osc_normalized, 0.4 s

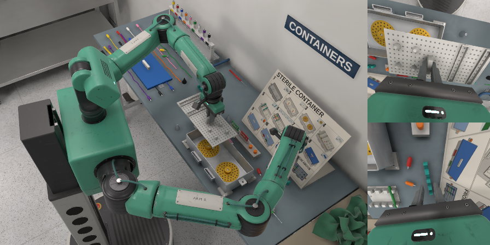R 713 -221 67, 1 0 -100, 93 38 1, 26. L 511 59 147, 0 0 -100, -21 98 0, 11. Base. Camera 82 -794 1274, 21 60 -77, 94 -34 0

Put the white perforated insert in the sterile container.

[0.000, -0.003, -0.001, 0.000, 0.000, 0.000, 0.53, -0.010, -0.580, -0.010, 0.000, 0.000, 0.000, 0.99, 0.000, 0.000, 0.000]
